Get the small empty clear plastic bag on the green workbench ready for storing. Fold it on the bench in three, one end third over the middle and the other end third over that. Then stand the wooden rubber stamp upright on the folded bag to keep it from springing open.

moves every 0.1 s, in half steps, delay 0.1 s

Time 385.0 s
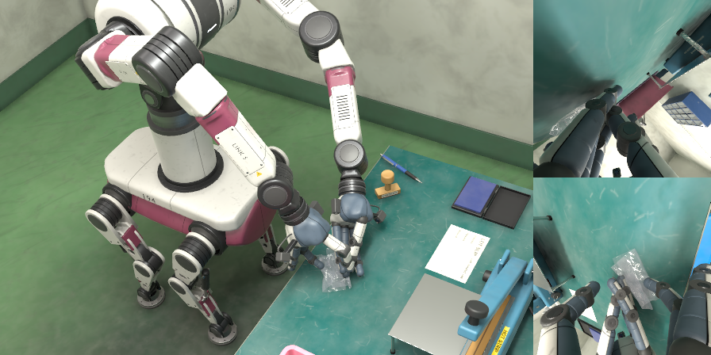C544 R503804497542590484425544550063t500458645i523600632m500539647r477602629e437686524 L514806499494545411563432462000t500481644i523491655m500472658r477491655e508747622

R506504501502496500500 Lm500542489
R506504499502496502500m500501500 Lm500544488
R508504499502496502500m500502500 Lm500546487
R508504499 Lm500548486
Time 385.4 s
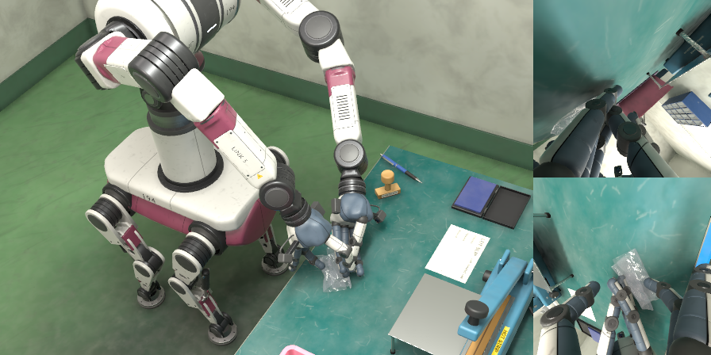C544 R504804497541590486424542549064t500458645i523600632m500540647r477602629e436688521 L514806499494545411563432462000t500481644i523491655m500472658r477491655e508747622

R508504501502498500500m500501500 Lm500550485
R508506501502496502500 Lm500552483
R508506501 Lm500554482
Lm500556481
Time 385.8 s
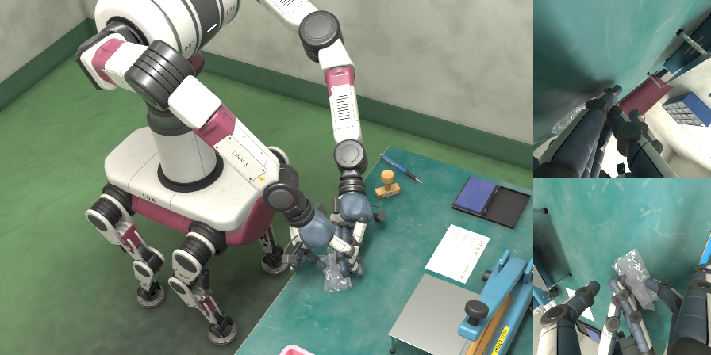C544 R505804497540591488422540547065t500458645i523600632m500541646r477602629e434690518 L514806499494545411563432462000t500481644i523491655m500472658r477491655e508747622

Lm500557480
Lm500545488
Lm500523497
Lm500516498
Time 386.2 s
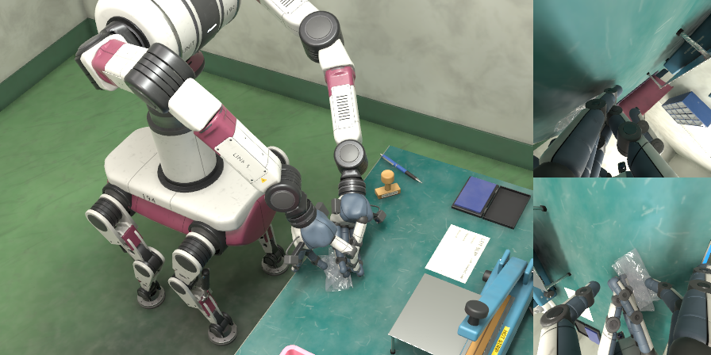C544 R506805497540591488421540547065t500458645i523600632m500541646r477602629e434691518 L514806499494545411563432462000t500481644i523491655m500472658r477491655e508747622

Lm500518498
Rm500500501 Lt500485490m500527496
Lm500531495
Lm500534494
Lm500536493
hold
Lm500538492
Lm500541491
Lm500543490
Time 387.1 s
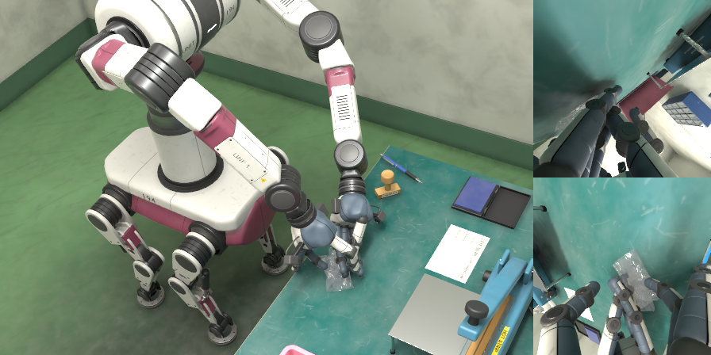C544 R506805497540591488421540547065t500458645i523600632m500540647r477602629e434691518 L514806499494545411563432462000t500479643i523491655m500470658r477491655e508747622

L502498500m500545489
L502494500m500548488
L502494500m500529496
L502494500m500519498
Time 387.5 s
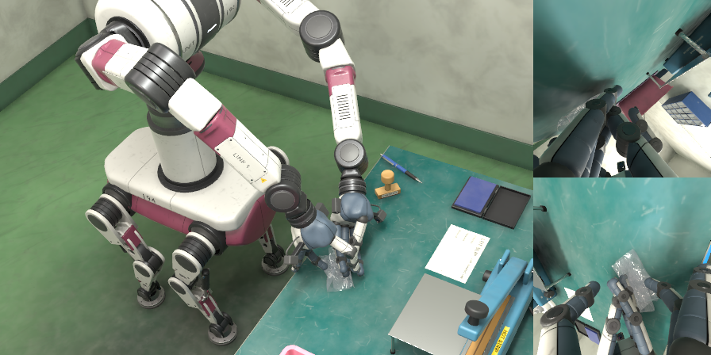C544 R506805497540591488421540547065t500458645i523600632m500541647r477602629e434691518 L515806499494545411563432462000t500480643i523491655m500470658r477491655e508746622

L504494502
Rm500500499 L506494503
L506496504
L505496506
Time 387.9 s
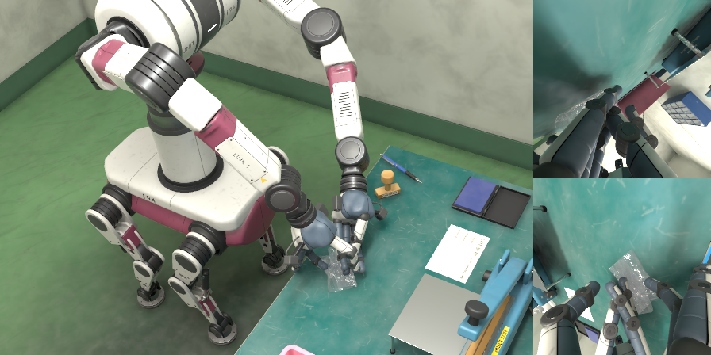C544 R506805497540591488421540547065t500458645i523600632m500540647r477602629e434691518 L515804499494545411563432462000t500478643i523491655m500467658r477491655e509745623

L507496507
L507496507
Rm500500501 L507498509
L507496509
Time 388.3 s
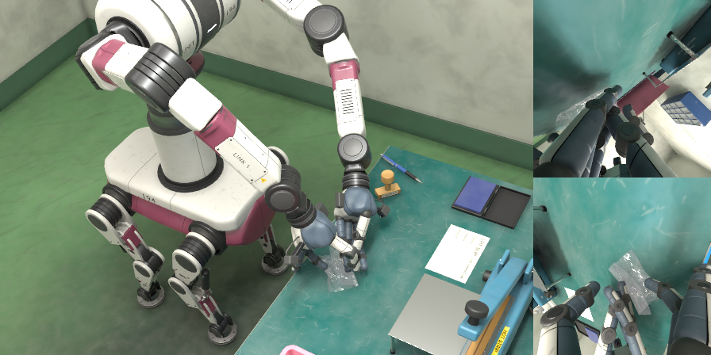C544 R506805497540591488421540547064t500458645i523600632m500540646r477602629e434691518 L517804501494545411563432462000t500478643i523491655m500467658r477491655e511744624

Rm500501501 L507496511
L507494513
L509494513
L507492513
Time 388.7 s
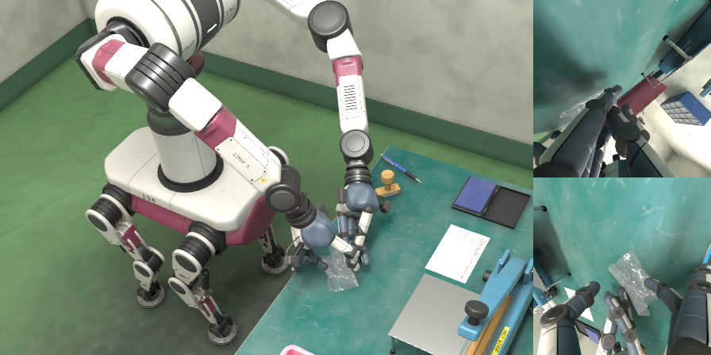C544 R506805497540591488421540547065t500458645i523600632m500540647r477602629e434691518 L518803503494545411563432462000t500478643i523491655m500467658r477491655e514743627

L507492513t500488490m500521498
L505494510
L503498506t500489490m500520499
L504500504t500487488
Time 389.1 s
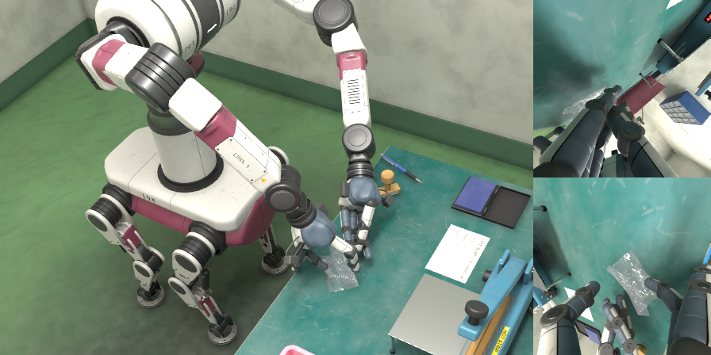C544 R506805497540591488421540547065t500458645i523600632m500540647r477602629e434691518 L520801506494545411563432462000t500479643i523491655m500468658r477491655e517741629

Lm500516499
L500500500t500482483m500518499
Lt500483484m500517499
Lt500486486m500517499
Rm500500499 L500500500t500485485m500517499
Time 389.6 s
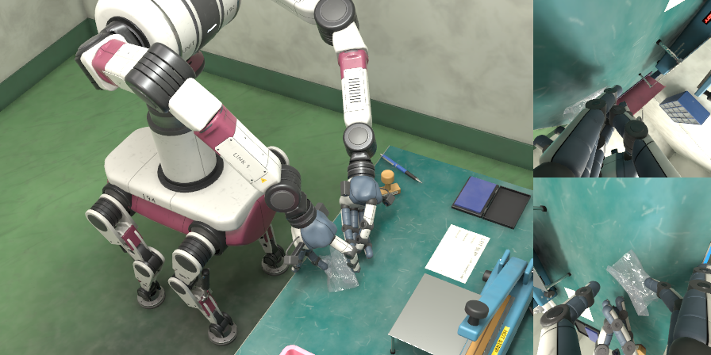C544 R506805497540591488421540547065t500458645i523600632m500540647r477602629e434691518 L520801506494545411563432462000t500480642i523491655m500467658r477491655e517741630

Lt500485484m500516499
Lt500486485m500515499
Rm500501500 Lt500485484
Lt500486485m500513499
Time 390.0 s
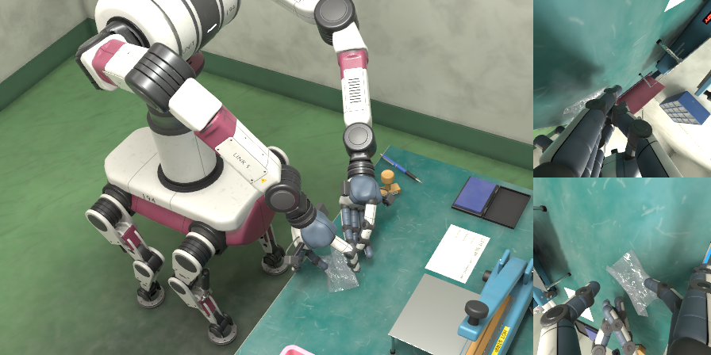C544 R506805497540591488421540547064t500458645i523600632m500540646r477602629e434691518 L520801506494545411563432462000t500482642i523491655m500470658r477491655e517741630

Lt500483484m500508500
Rm500501501 Lt500483484
Lt500484486
Lm500507500
Lm500506499
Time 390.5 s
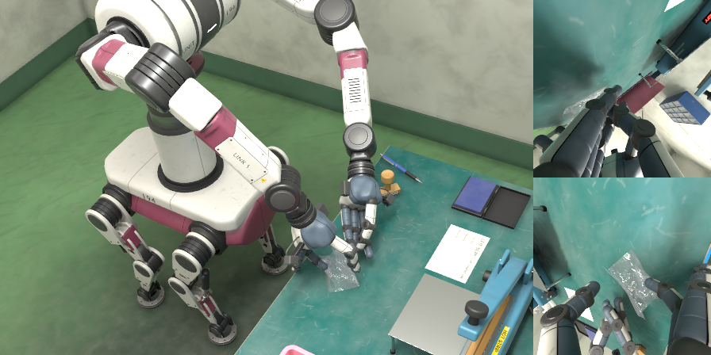C544 R506805497540591488421540547065t500458645i523600632m500541647r477602629e434691518 L520801506494545411563432462000t500483641i523491655m500471658r477491655e517741630

Lt500485487m500506500
Lm500504500
Lt500487489m500506500
Lt500488490
R498500500498498498500 Lm500516498
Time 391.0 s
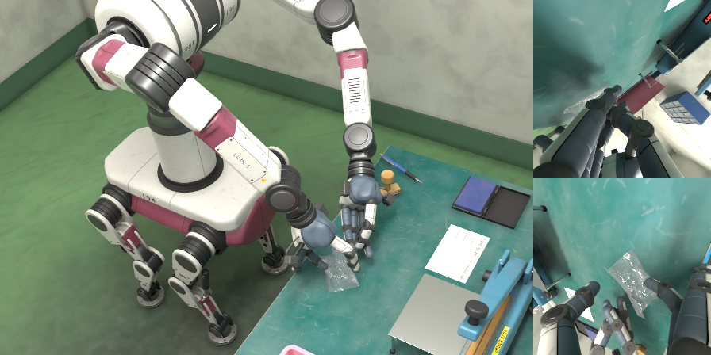C544 R506805497540591488421540547065t500458645i523600632m500541647r477602629e434691518 L520801506494545411563432462000t500480639i523491655m500466658r477491655e517741630

R494500501498496498500 Lm500516498
R488500501498496498500 Lm500515498
R486500499498494496500 Lt500487490m500515497
R486500501498494496500 Lt500486489m500508498
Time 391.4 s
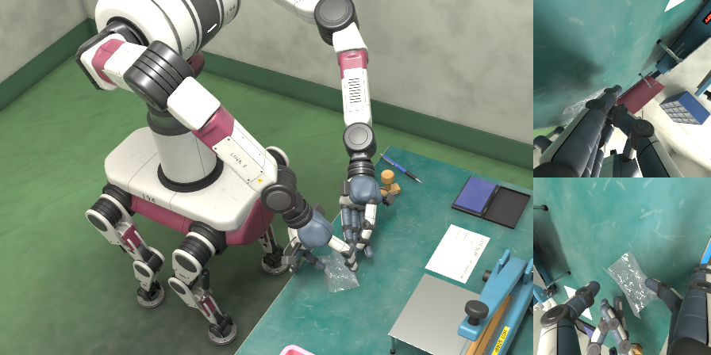C544 R504805497542590488421542544065t500458645i523600632m500541647r477602629e433690518 L520801506494545411563432462000t500482640i523491655m500468658r477491655e517741630

R484498501498492496500m500499500 Lt500487491m500513497
R482498500498488496500 Lt500491493m500514497
R480498500497484494500 Lt500491493m500518497
R478498502499480494500e451510468 Lt500493493m500516498
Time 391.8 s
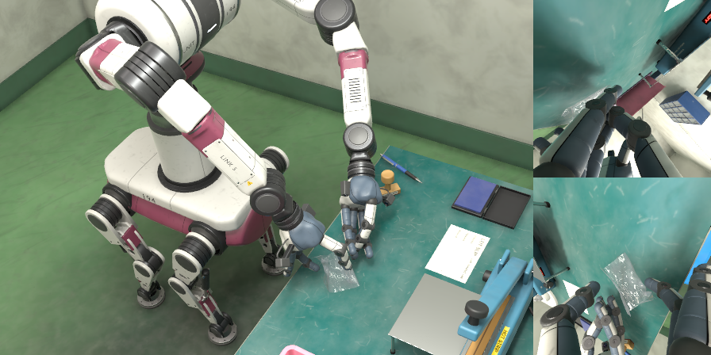C544 R501804497546588490419546538065t500458645i523600632m500541647r477602629e430689517 L520801506494545411563432462000t500477638i523491655m500469656r477491655e517741630

R478496502498476496500e424524451 Lt500491491m500512500
R476494502498474496500i500504496e410536446
R480492502498476496500e414542453 Lt500493493
R486492505500480498500e429542464 Lt500491492
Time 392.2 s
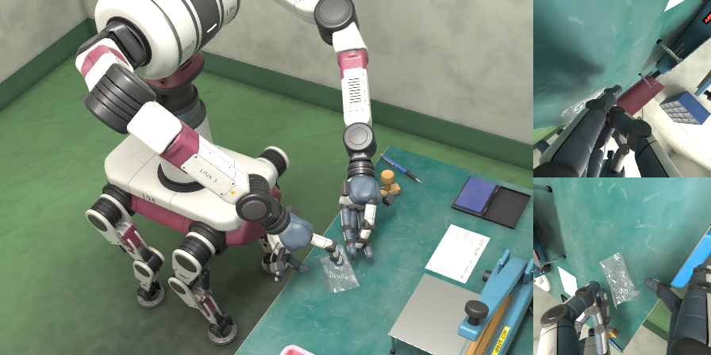C544 R496803498550587497416549522065t500458645i523600632m500540647r477602629e416692508 L520801506494545411563432462000t500477637i523491655m500468657r477491655e517741630

R494498518504478500500e431564464 Lm500515498
R498498520504478498500e415600461 Lt500492493m500513499
R492494499500486498500e409616466 Lt500491492m500515498
R489490487498494498500e425602482 Lt500490492m500513499
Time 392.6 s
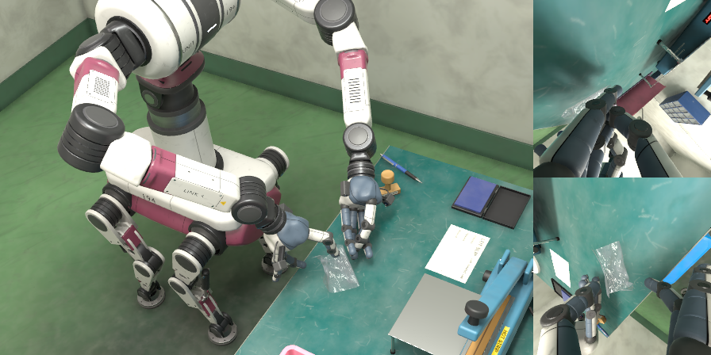C544 R494802501550586506414549510065t500458645i523600632m500540647r477602629e400707500 L520801506494545411563432462000t500477637i523491655m500469657r477491655e517741630

R493492491498498500500e456570492 Lt500492492
R500494496498500498500e480532498 Lt500491491
Lt500493493m500513499
Lt500492493m500515498
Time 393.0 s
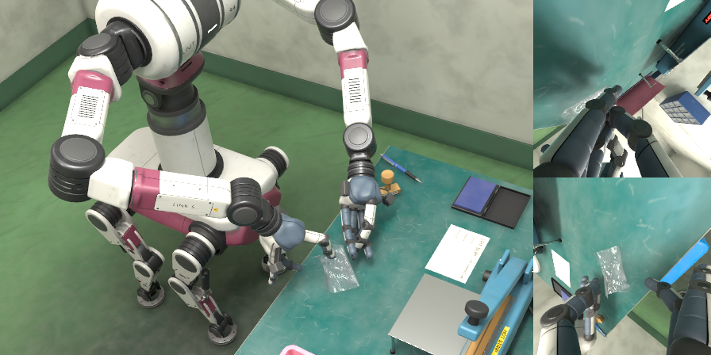C544 R493801499550586505414550508065t500458645i523600632m500540647r477602629e390722498 L520801506494545411563432462000t500477637i523491655m500469657r477491655e518741630

R502498502 Lt500491492m500513499
Lt500490492m500512499
Lt500492493m500512499
Lm500515498
R502498502 Lt500491493m500512499
Lt500492493m500513499
Lm500516498
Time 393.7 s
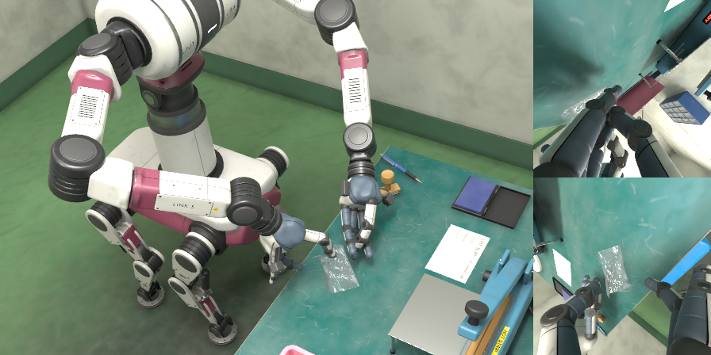C544 R493801499551586505414550508065t500458645i523600632m500540647r477602629e390722498 L520801506494545411563432462000t500477637i523491655m500469656r477491655e518741630

Lt500491492m500513499
Lt500491491
L498496504504502500500t500493493m500516499
L497494508508506503500t500492492m500513500
L495488516512512505500t500491492m500513499
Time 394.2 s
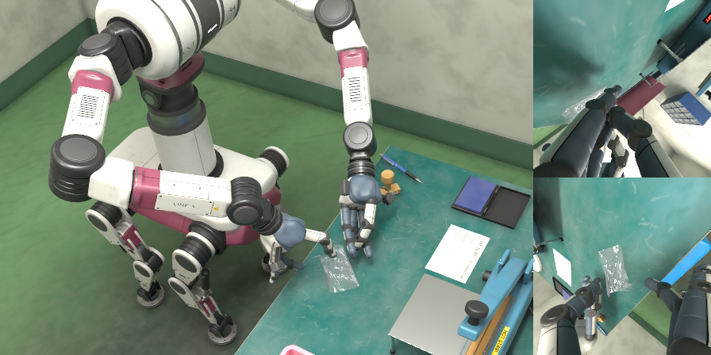C544 R493801499551586505414550508065t500458645i523600632m500540647r477602629e390722498 L520800507493546412563433460000t500477637i523491655m500469657r477491655e518739630

L494484522518516506500m500514498
L496480526521518508500t500492494m500514498
L496480526523518508500m500514498
L496484520518514506500t500491493m500515498
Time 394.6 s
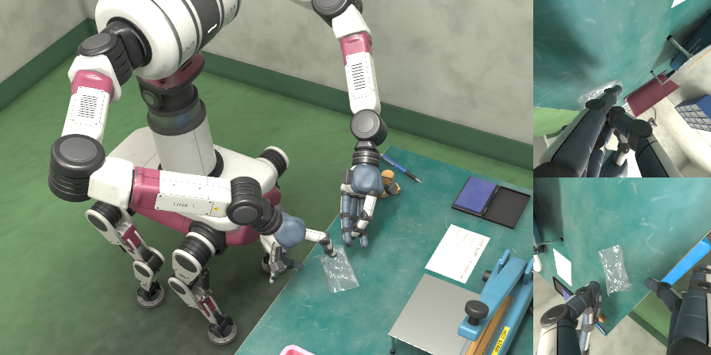C544 R493801499551586505414550508065t500458645i523600632m500540647r477602629e390722498 L518797511481556420560442445000t500477637i523491655m500469656r477491655e518728628

L497488512512510501500t500493494m500512499
L497494508501518486500t500492493m500516498
L498496504493528469500m500513499
L496498502487534459500t500491492m500512500
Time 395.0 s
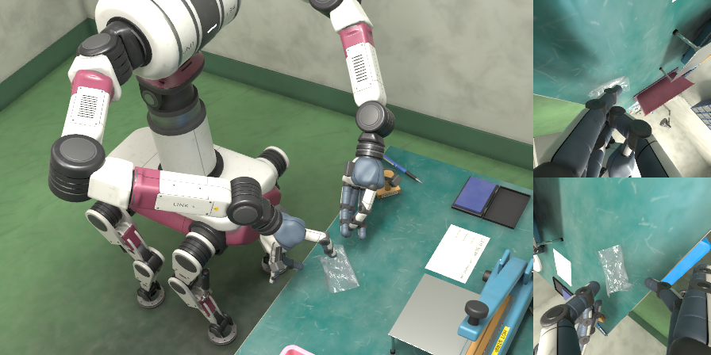C544 R493801499551586505414550508065t500458645i523600632m500540647r477602629e390722498 L518795514475562425549442435000t500477637i523491655m500469656r477491655e517722626

L496496500486536457500t500493493
L496496502485536459500m500514499
L498498502485534459500t500491492
L498498502485534459500
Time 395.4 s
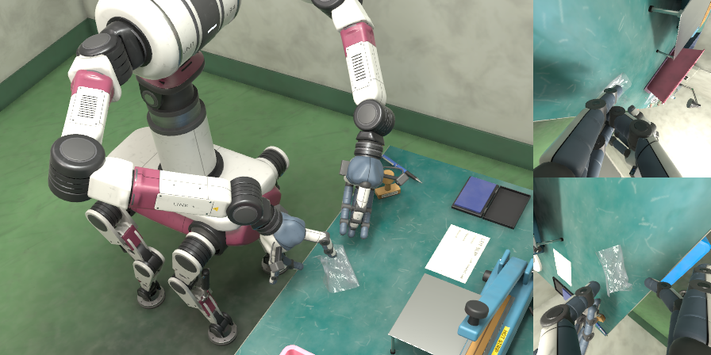C544 R493801499551586505414550508065t500458645i523600632m500540647r477602629e390722498 L517794514475562426511426434000t500477637i523491655m500468657r477491655e518723628

L496496500485536459500t500492494m500514498
L496498502486536457500t500492493m500513498
L498498502486534457500t500491492m500515498
L498498502485534459500m500516498
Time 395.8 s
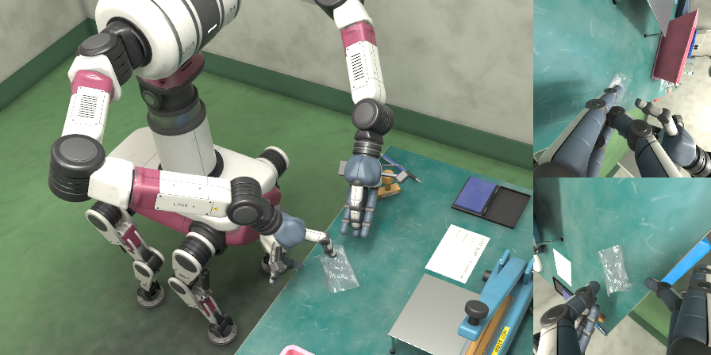C544 R493801499551586505414550508065t500458645i523600632m500540647r477602629e390722498 L516794515475562426471422445000t500477637i523491655m500469656r477491655e519724629

L496496500485536459500t500493494m500517498
L496496500485536459500t500493493m500512500
L498496502485534459500t500491492
L498498502485534459500e507514511
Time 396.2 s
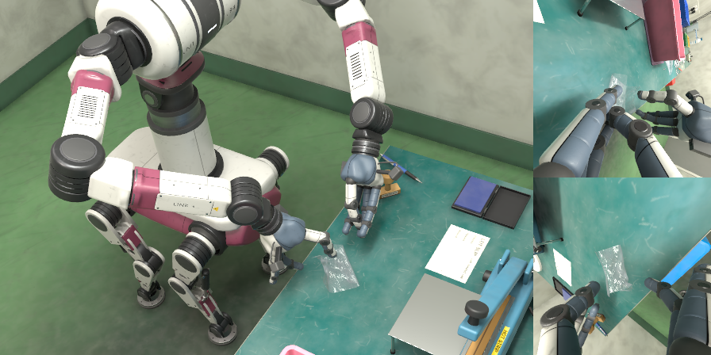C544 R493801499551586505414550508065t500458645i523600632m500540647r477602629e390722498 L515793515475562426436432465000t500477637i523491655m500468657r477491655e520725630

L496498502485536459500t500493494m500515498
L496498502485536459500t500492493m500515498
L496498502486534457500t500491493
L496498502485534459500m500516497
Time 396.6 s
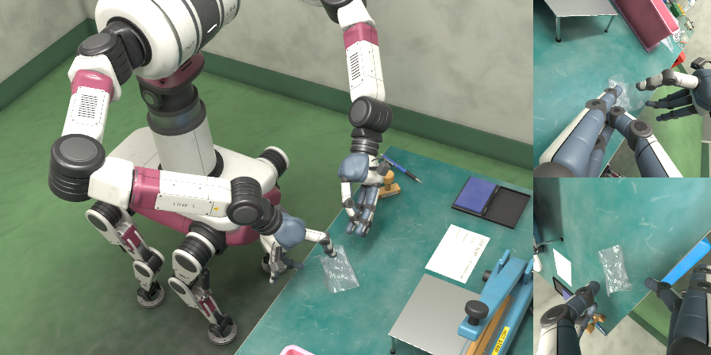C544 R493801499551586505414550508065t500458645i523600632m500540647r477602629e390722498 L515793515474562426412454492000t500477637i523491655m500469656r477491655e522727632

L498496502485534459500t500493494m500513498
L498498502485536459500t500493494m500517498
L496496500486536457500t500492493m500513500
L496498502485534459500t500494494
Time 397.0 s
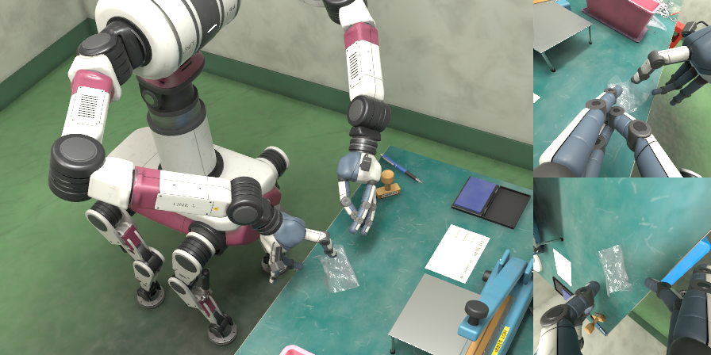C544 R493801499551586505414550508065t500458645i523600632m500540647r477602629e390722498 L514792516474562426403484520000t500476636i523491655m500469656r477491655e522728633

L496496502487532461500t500493493m500513499
L498498502492522473500t500492493
Lm500516498
Lt500493495m500516497
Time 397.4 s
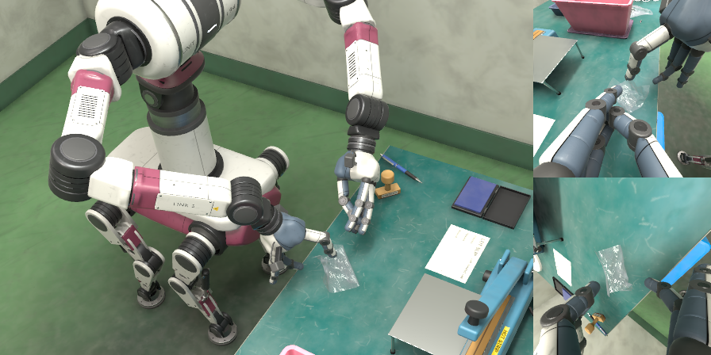C544 R493801499551586505414550508065t500458645i523600632m500540647r477602629e390722498 L513791516475562426408509538000t500476637i523491655m500468656r477491655e523729634

Lm500513498
Lt500492493i500499500m500512499
Lt500505503i500488502m500504501r500487502
Lt500528514i500456500m500485501r500456500
Lt500560519i500430489m500464494r500430489
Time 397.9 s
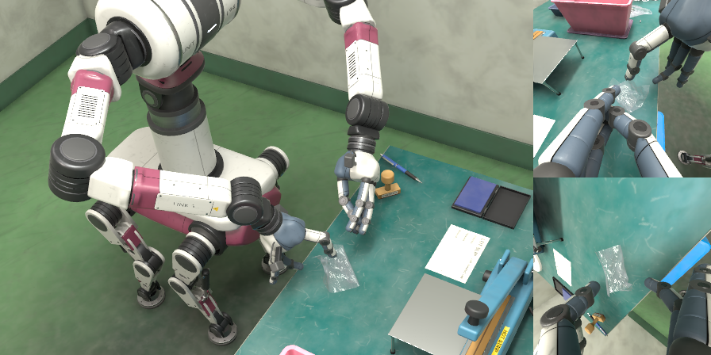C544 R493801499551586505414550508065t500458645i523600632m500540647r477602629e390722498 L513791516475562426408508538000t500478638i523484657m500467657r477484656e523729634

Lt500588507i500428477m500459490r500428478
Lt500578496i500445473m500468489r500445473
Lt500551490m500483493
Lt500528490i500484487m500494497
